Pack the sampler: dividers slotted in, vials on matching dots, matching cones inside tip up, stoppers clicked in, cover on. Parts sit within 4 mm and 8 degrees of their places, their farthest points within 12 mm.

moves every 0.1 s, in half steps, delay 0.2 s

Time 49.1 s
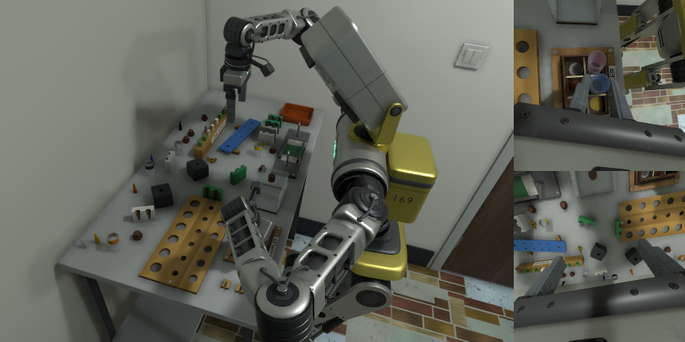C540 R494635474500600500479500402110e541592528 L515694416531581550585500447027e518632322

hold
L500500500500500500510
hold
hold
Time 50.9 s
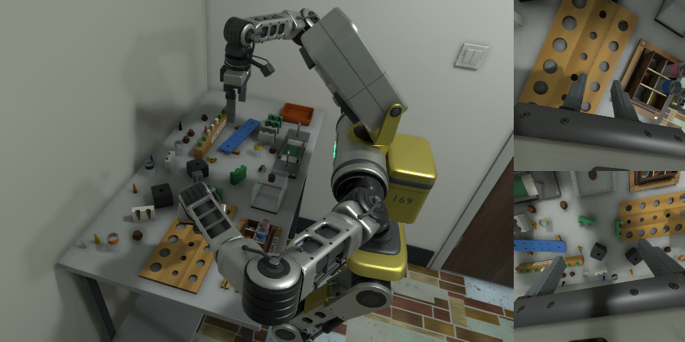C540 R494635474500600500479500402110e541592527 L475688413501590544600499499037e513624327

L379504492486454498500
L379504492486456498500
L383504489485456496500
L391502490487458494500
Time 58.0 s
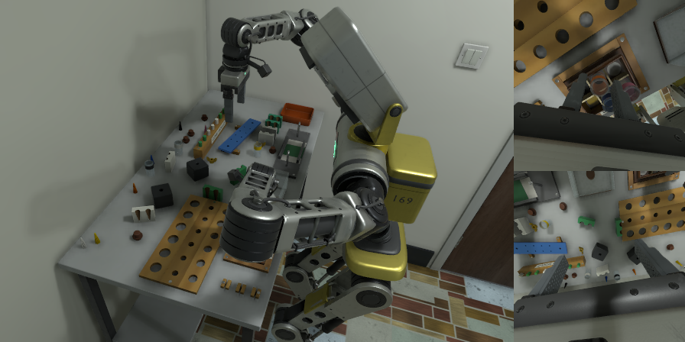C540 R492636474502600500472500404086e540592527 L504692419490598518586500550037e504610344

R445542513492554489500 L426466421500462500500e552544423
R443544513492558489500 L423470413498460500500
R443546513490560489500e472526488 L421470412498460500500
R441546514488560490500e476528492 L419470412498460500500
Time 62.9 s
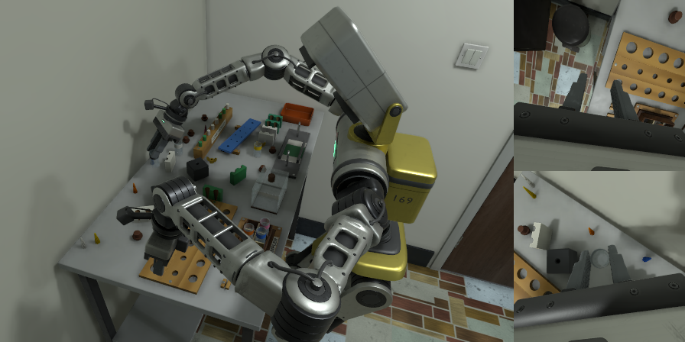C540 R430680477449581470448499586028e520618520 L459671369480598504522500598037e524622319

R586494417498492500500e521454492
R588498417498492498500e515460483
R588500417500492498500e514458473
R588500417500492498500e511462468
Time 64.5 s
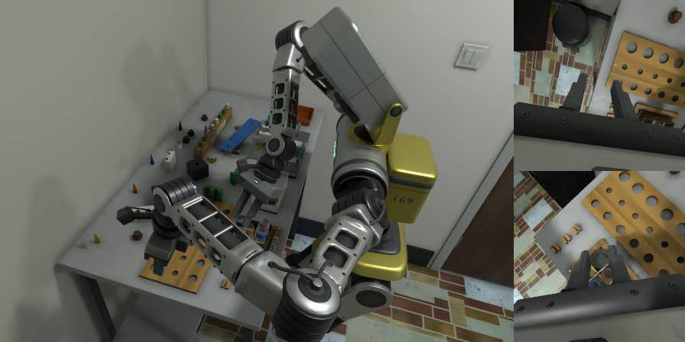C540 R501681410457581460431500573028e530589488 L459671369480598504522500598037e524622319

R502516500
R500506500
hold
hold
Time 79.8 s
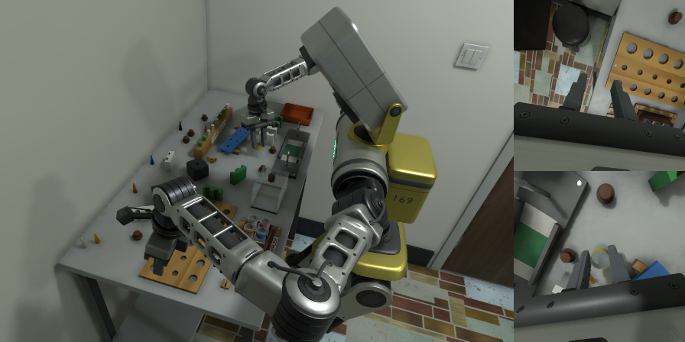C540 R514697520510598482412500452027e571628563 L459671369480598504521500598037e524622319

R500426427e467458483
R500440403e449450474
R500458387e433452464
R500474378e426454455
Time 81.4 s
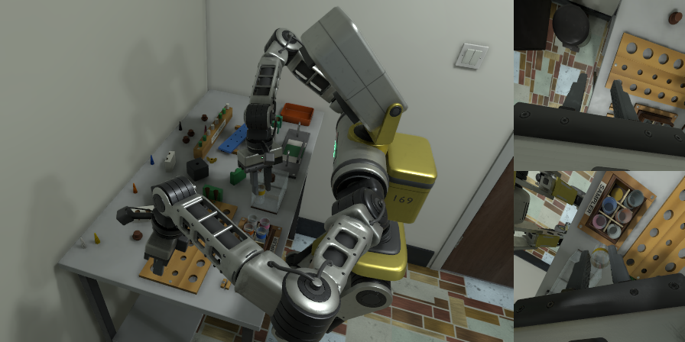C540 R514674431510598483412501452027e523602509 L459671369480598504521500598037e524622319

R497540419
R495548446
R495544472
R496534490
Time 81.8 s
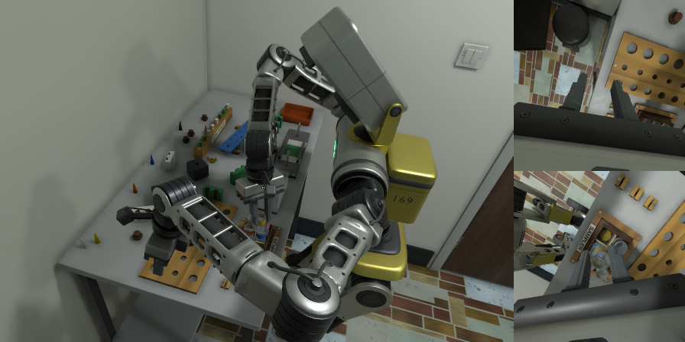C540 R514680409510598483412501452027e518606487 L459671369480598504521500598037e524622319

R498520498
hold
hold
hold
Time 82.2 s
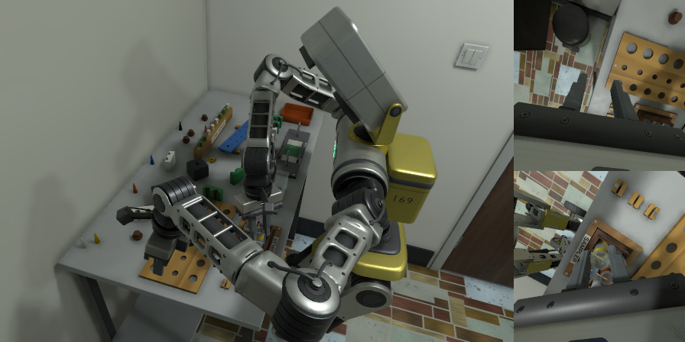C540 R513687405510598482412500452027e517610483 L459671369480598504521500598037e524622319

R500508502
R500520500
R500528500
R500530500e498508490
R500528500
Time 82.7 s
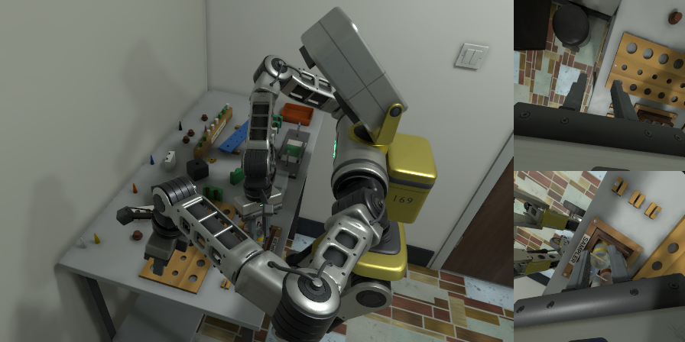C540 R513689405510598482412500452027e517611483 L459671369480598504521500598037e524622319

R500522500500498500500
R500512500
R500504500
hold
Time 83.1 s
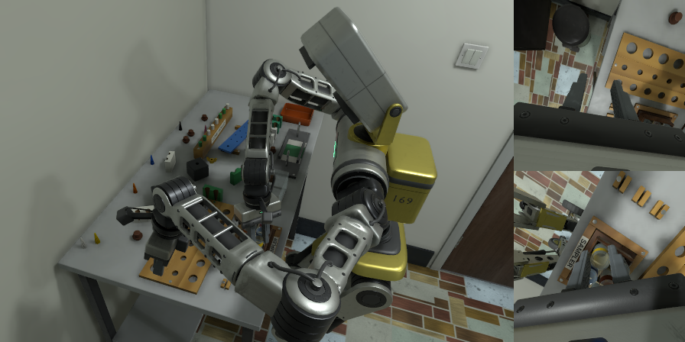C540 R513695405510598482412500452027e516613481 L459671369480598504521500598037e524622319

hold
R500500500500500500510
hold
hold
hold
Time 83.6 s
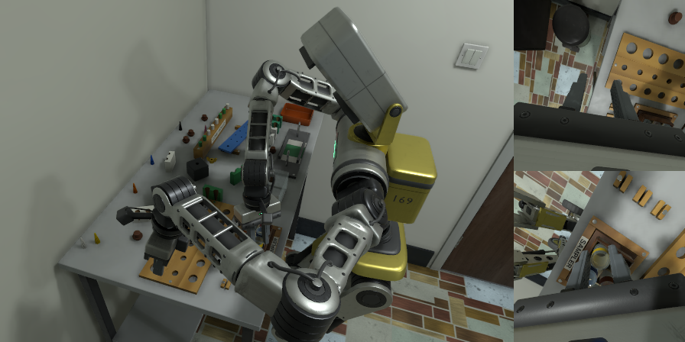C540 R513696405510598482412500452037e516614481 L459671369480598504521500598037e524622319

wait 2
R495474507500506500500
R486450516498514498500
R462456543493526497500
R440480567491536497500
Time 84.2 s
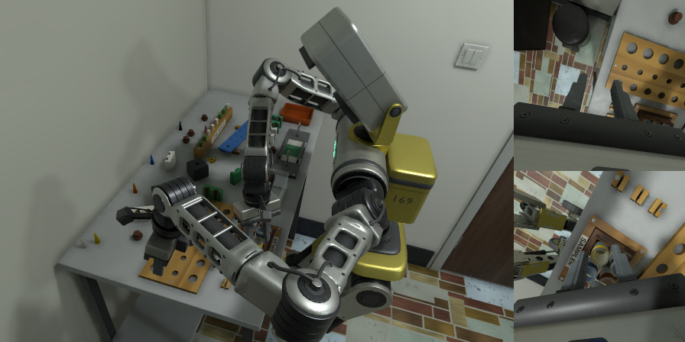C540 R512692406510598481411500454037e516613482 L459671369480598504521500598037e524622319

R427494583491542497500
R421498588491546497500
R420500590489548498500e516500585
R420500592490548500500e519502578
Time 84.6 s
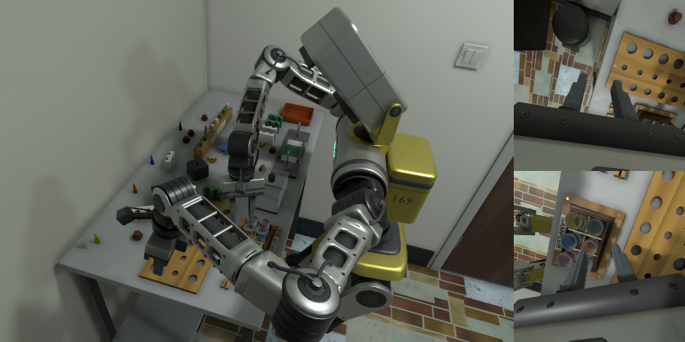C540 R499688421505596473402500481037e517610498 L459671369480598504521500598037e524622319

R418500593490548502500e520506572
R418500591488548502500e521508564
R418502593488548502500
R418500593490548504500
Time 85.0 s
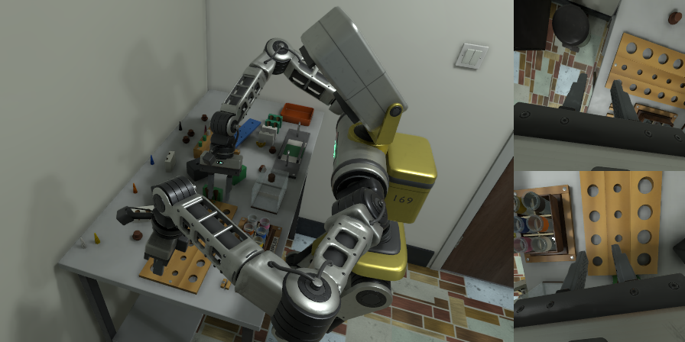C540 R481688441494594465401500517037e521611515 L459670369480598504521500598037e524622319

R416500593491548506500
R416500593491548506500
R416500595491550508500
R414500595493550507500
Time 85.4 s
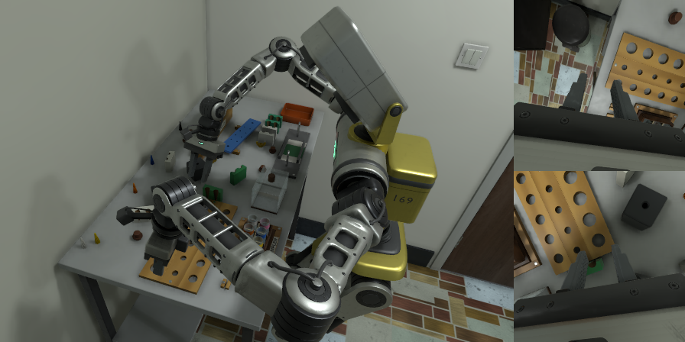C540 R463688462478590462414501551037e525613527 L459671369480598504521500598037e524622319

R414500595493550509500e503504506
R414500595493550509500
R418498591494548511500
R423502586495544509500e489528498
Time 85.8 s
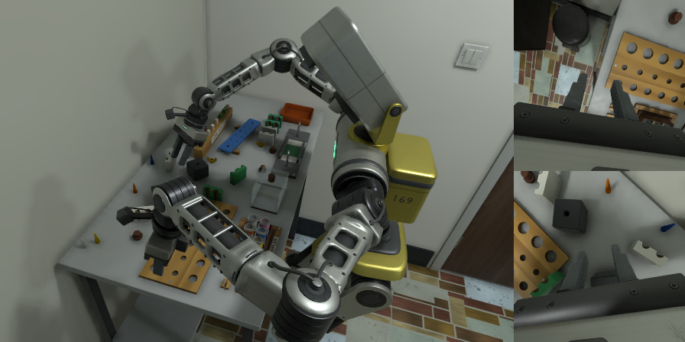C540 R445688483460586469439500579037e527616531 L459671369480598504521500598037e524622319

R435506574497538509500e487528494
R449512557499532508500e486524490
R467518534499522506500e489522492
R483524517499514504500e493518495
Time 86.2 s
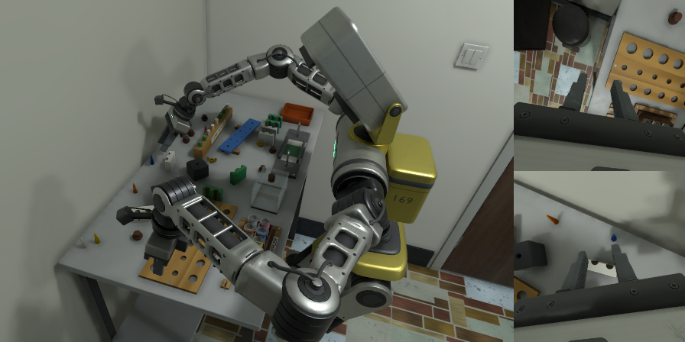C540 R429688500446582481467500594037e525621530 L459670369480598504521500598037e524622319

R493516507500508502500e498514500
Re500504500
hold
hold
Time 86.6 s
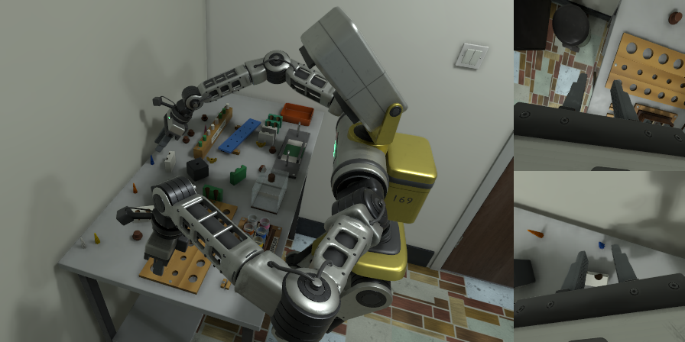C540 R426692504443581486476500597037e523625529 L459671369480598504521500598037e524622319

hold
hold
R479508495500500500479
R462518492
R466530489
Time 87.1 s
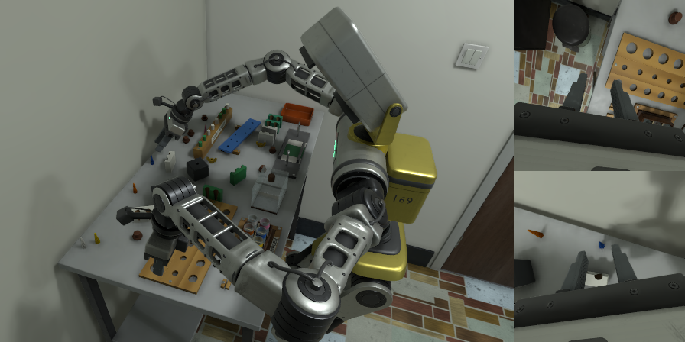C540 R425692504443581486476500597037e523625529 L459670369480598504521500598037e524622319

R477534494
R488530498
R496524499
hold
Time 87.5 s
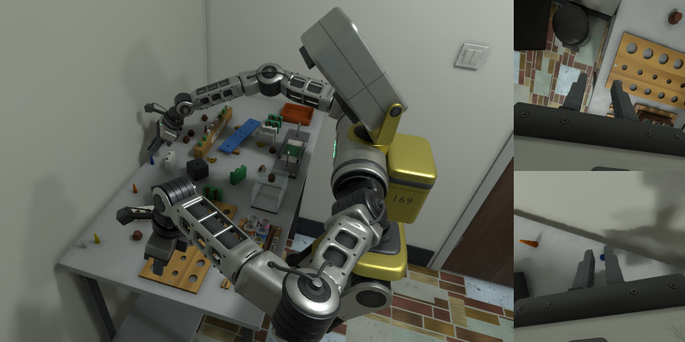C540 R419699502443581486476500597016e518633522 L459671369480598504521500598037e524622319

hold
R500500502
hold
R500500500500500500497
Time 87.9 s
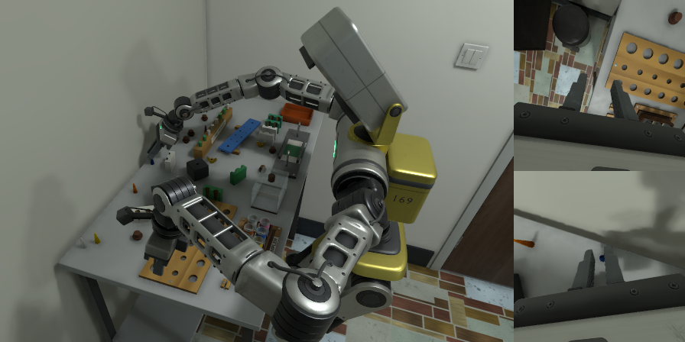C540 R418701502443581486476500597016e518636521 L459671369480598504521500598037e524622319

R500500500500500500496
hold
R500500500500500500497
hold
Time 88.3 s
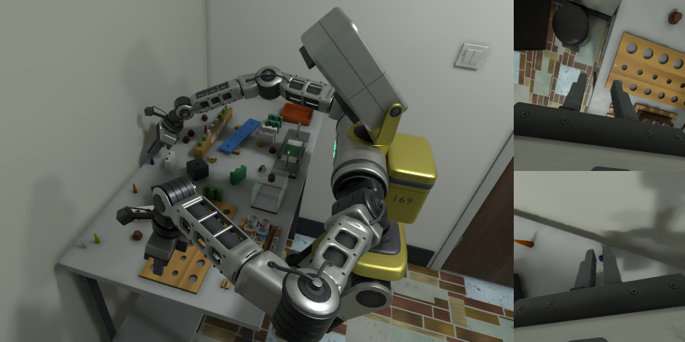C540 R418701502443581486476500597012e518636522 L459671369480598504521500598037e524622319

R500500500500500500497
hold
hold
hold
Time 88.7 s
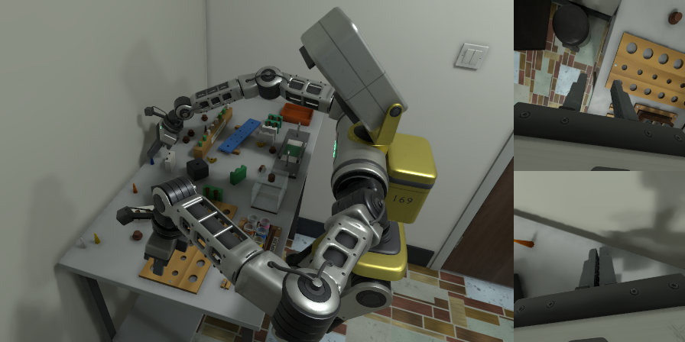C540 R418701502443581486476500597003e518636522 L459671369480598504521500598037e524622319

hold
R504474497500498500496
R509446492500494500500
R526428475500488500500
R547430456500484500509
R569444436500480500500
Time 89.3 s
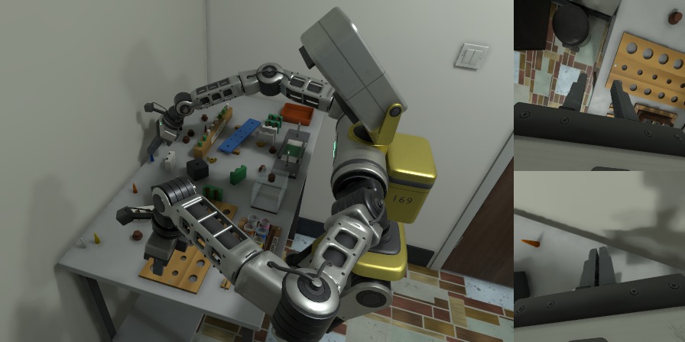C540 R419695501443581485474500597002e519632523 L459671369480598504521500598037e524622319

R584462421500478498500
R593478414500478498509
R595488413500480500500e527442506
R597496413500480498500e521458503
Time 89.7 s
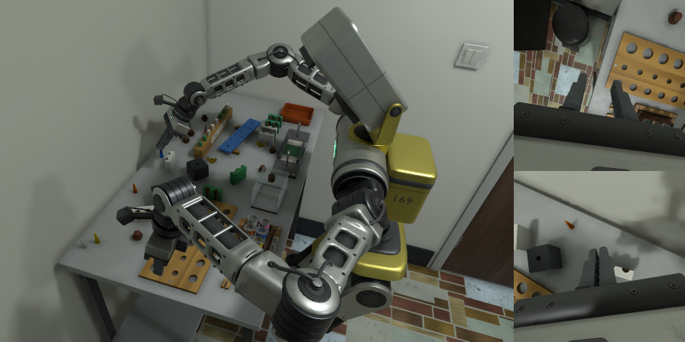C540 R433683488446581477461500592003e526618530 L459671369480598504521500598037e524622319

R597496411500478498500e517472503
R595494411500478500500
R595494409500478500500
R597496411500478498500
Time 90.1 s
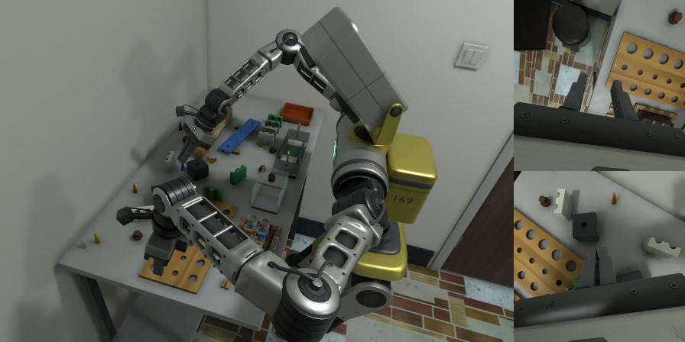C540 R454681470450581469447500585004e531608531 L459671369480598504521500598037e524622319

R595496413498478498500
R595494411498480498500e496470464
R595494411500480500500e493472455
R595496411500478500500e488478453
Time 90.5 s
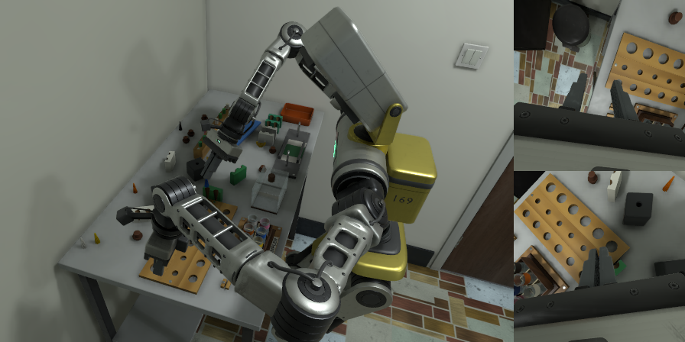C540 R475680450456581462434500575004e532602527 L459671369480598504521500598037e524622319

R595494413500478500500e486486452
R592494416500480498500e485488446
R586496421500482498500e485492444
R572500433500484500500e485496446
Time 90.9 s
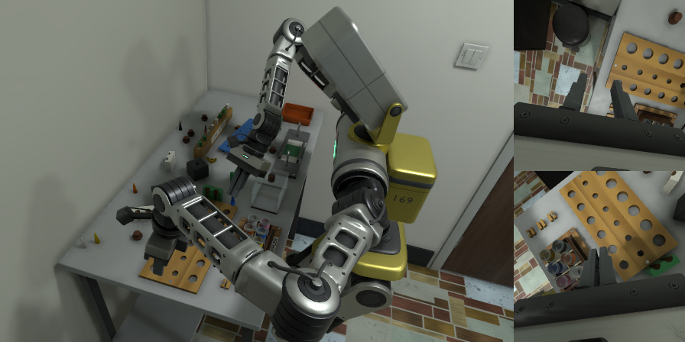C540 R496678431462581455423499564004e529596516 L459671369480598504521500598037e524622319

R558508448498486500500e484504454
R535518466498490500500
R517522483500494500500
R507514493
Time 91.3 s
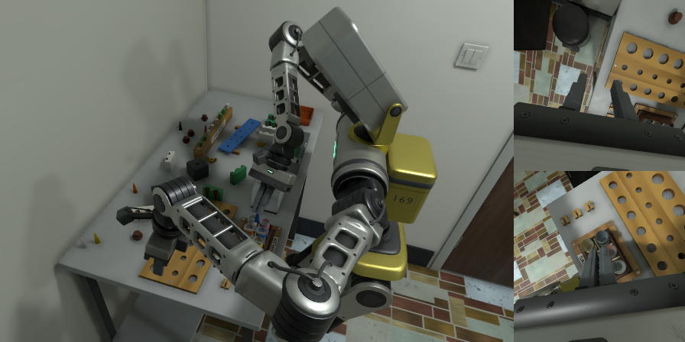C540 R512679417468581451416500554004e526595504 L459670369480598504521500598037e524622319

R502506500
hold
hold
R500510500
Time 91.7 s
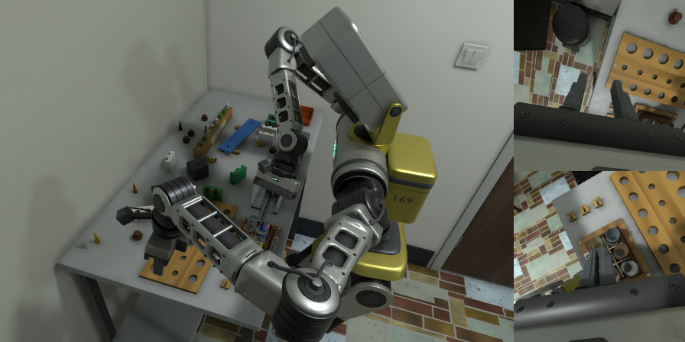C540 R514682414469581450415500552004e524598502 L459671369480598504521500598037e524622319

R500520500500498500500
R498528502
R498532502
R500530500
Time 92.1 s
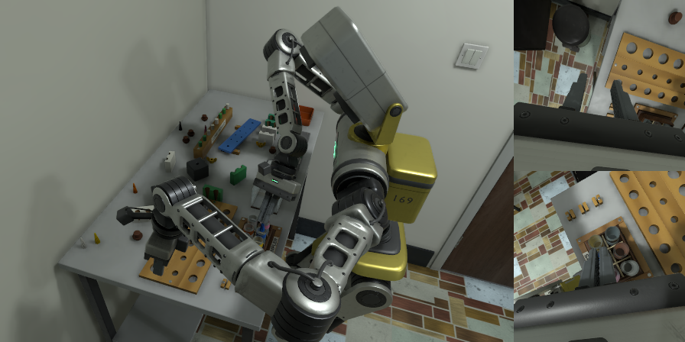C540 R514684414469581450414500552004e523600502 L459671369480598504521500598037e524622319

R500524500e489520494
R500514500e495510497
Re498504498
hold
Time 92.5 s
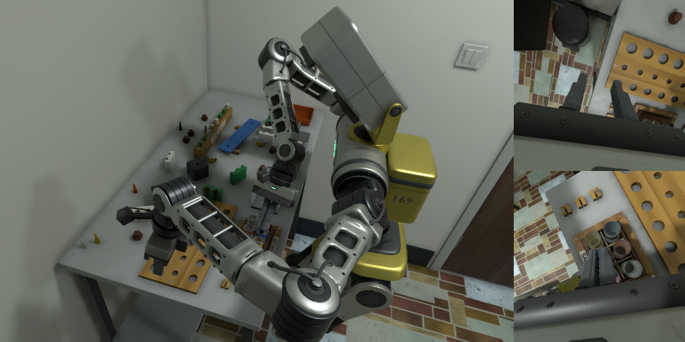C540 R514690414470581450414500551004e519606501 L459671369480598504521500598037e524622319

hold
R500500500500500500528
R500500500
hold
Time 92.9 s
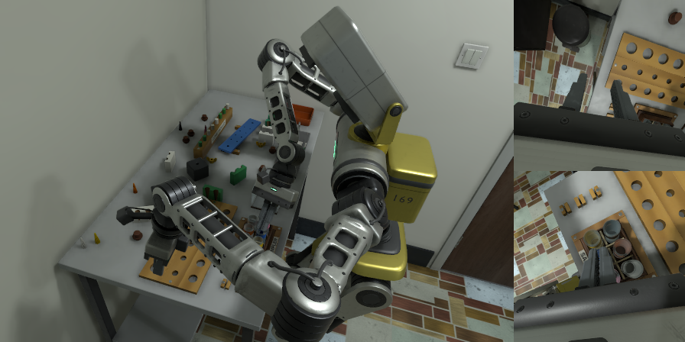C540 R514691414470581450414500551004e519606501 L459670369480598504521500598037e524622319

hold
hold
hold
hold
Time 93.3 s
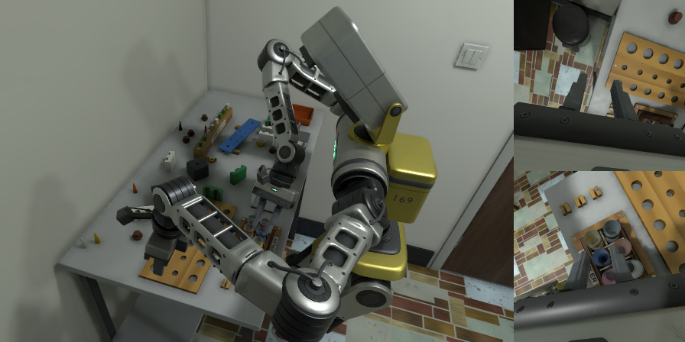C540 R514691414470581450414500551032e519606501 L459671369480598504521500598037e524622319

R491484520500506500500
R479470542500512500500e525470542
R465476569500516500500e531474564
R454492589500518500500e533486578
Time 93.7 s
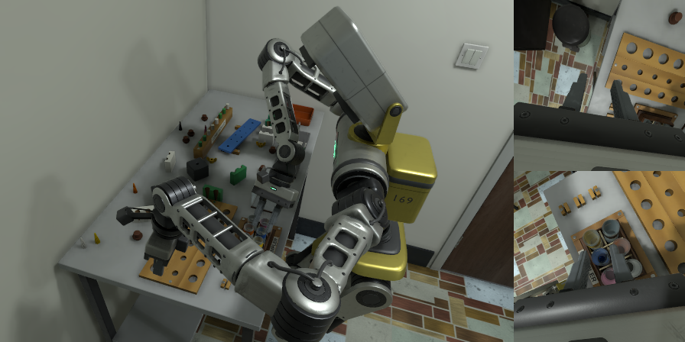C540 R513689416469581450415500553032e520605503 L459671369480598504521500598037e524622319

R448500604500520498500e539494587
R445502608500522500500e545496586
R445502610500522500500e549496577
R445502610500522500500e549510579
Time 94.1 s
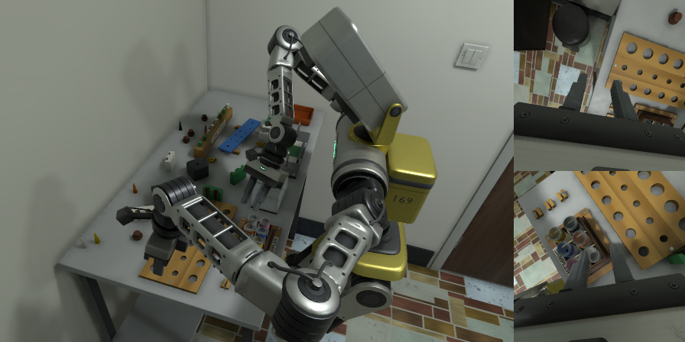C540 R504686434463581455423500564032e527602519 L459671369480598504521500598037e524622319

R443500611500524500500e549540589
R443502611502524500500e550564593
R443502611502524500500e552566581
R443502611502522500500e553556566
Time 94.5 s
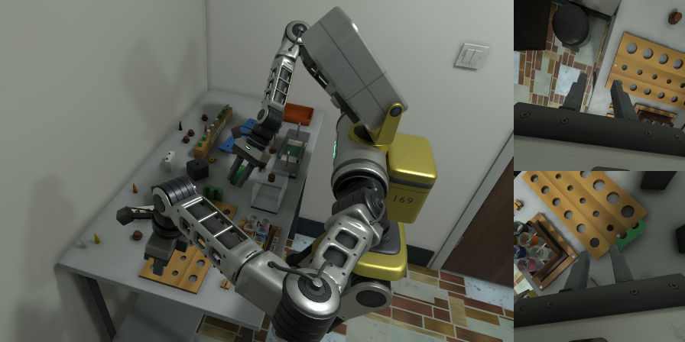C540 R492687458455581461435501576032e538605538 L459671369480598504521500598037e524622319

R443502611500522500500e549544549
R444502613500524500500e542526534
R445500610502524502500e535524527
R445500610502522502500e526528520
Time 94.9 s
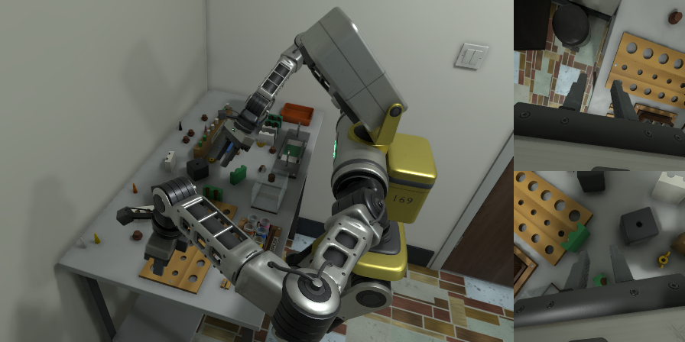C540 R480687482450581469449501586032e549618552 L459671369480598504521500598037e524622319

R443502611500522500500e519524515
R443502611500524500500e507516507
R443500611500524500500e500510502
R443500611500524500500e494508499
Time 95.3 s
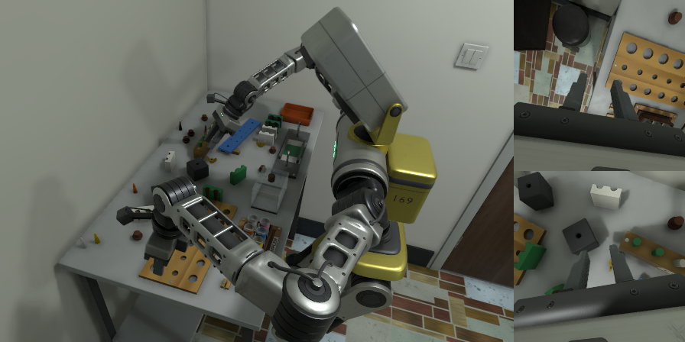C540 R468687507445581479464501593032e555623557 L459671369480598504521500598037e524622319

R443500611502522502500
R445500610502522502500
R448502606500522500500
R451502595500520500500
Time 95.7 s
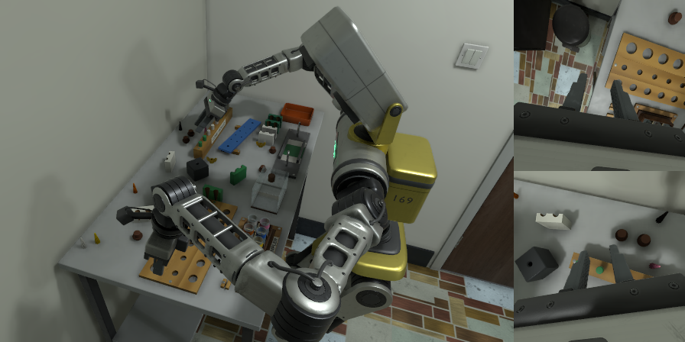C540 R455687531442581489481501598032e554625557 L459670369480598504521500598037e524622319

R459506582502518500500
R466512564502514502500
R478520540500510502500
R487522522500508500500
